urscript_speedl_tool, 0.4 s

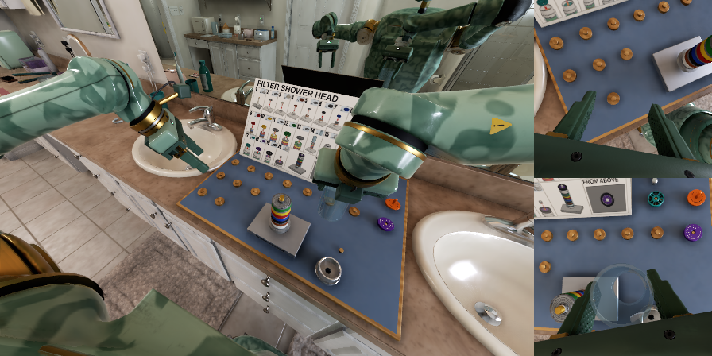R 147 278 247, 15 88 44, 95 0 -32, 57. L -167 286 353, 43 88 19, 41 -1 -91, 64. Base. Camera 493, 0 71 71, 100 0 0

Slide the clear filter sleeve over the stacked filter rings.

speedl(in_tool([0.024, -0.198, -0.076, 0.41, 0.00, -0.76]), a=5) # right
rq_move(141) # right
speedl(in_tool([0.000, 0.000, 0.000, 0.00, 0.00, 0.00]), a=5) # left
rq_move(107) # left
set_base([0.000, 0.000, 0.000])
